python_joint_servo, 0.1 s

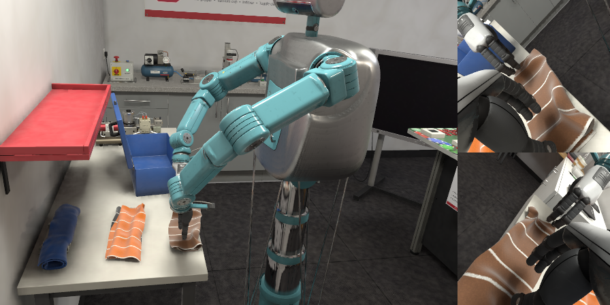R joints 56 28 -100 76 96 -28 -51, 388 -71 64, 0 0 -100, 10 99 0, 43, tips 15 18 124, 21 75 126, 4 75 126. L joints 73 23 -132 68 -20 26 77, 403 118 64, 0 0 -100, 6 100 0, 42, tips 15 -18 124, 21 -75 125, 4 -76 126. Torso joints 540. Base. Camera 512 1192 768, -20 -91 -37, -98 19 6
right.servo_j([0.971, 0.497, -1.749, 1.329, 1.674, -0.491, -0.890])
right.gripper.move(0.043)
right.move_thumb(0.015, 0.018, 0.124)
right.move_index(0.021, 0.075, 0.126)
right.move_middle(0.004, 0.075, 0.126)
left.servo_j([1.274, 0.405, -2.300, 1.187, -0.357, 0.452, 1.344])
left.gripper.move(0.042)
left.move_thumb(0.015, -0.018, 0.124)
left.move_index(0.021, -0.075, 0.125)
left.move_middle(0.004, -0.076, 0.126)
torso.move(0.540)
base.move(0.000, 0.000, 0.000)

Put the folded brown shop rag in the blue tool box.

right.servo_j([1.002, 0.521, -1.758, 1.387, 1.644, -0.501, -0.830])
right.move_middle(0.004, 0.076, 0.125)
left.servo_j([1.325, 0.423, -2.326, 1.259, -0.357, 0.420, 1.382])
left.move_thumb(0.015, -0.018, 0.125)
